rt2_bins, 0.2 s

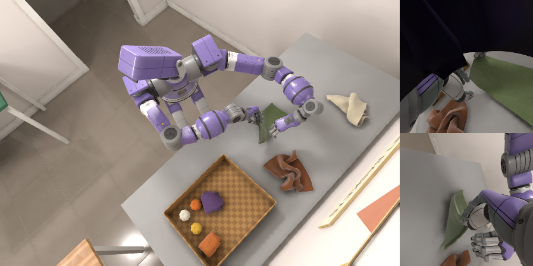R 413 261 147, 42 22 -88, -61 79 -9, 0, tips 19 43 122, 21 59 126, 5 57 125, -13 52 122. L 503 329 127, -3 -23 -97, 16 96 -24, 26, tips 15 -27 124, 21 -68 125, 4 -69 125, -12 -69 122. Base. Camera 914 -53 1311, -46 2 -89, 42 89 -19

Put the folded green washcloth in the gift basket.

0 128 128 128 128 128 128 255 128 128 128 128 128 128 128 128 128 128 128 128 131 114 128 139 126 111 179 128 130 128 128 127 128 128 128 128 128 128 128 128 128 128
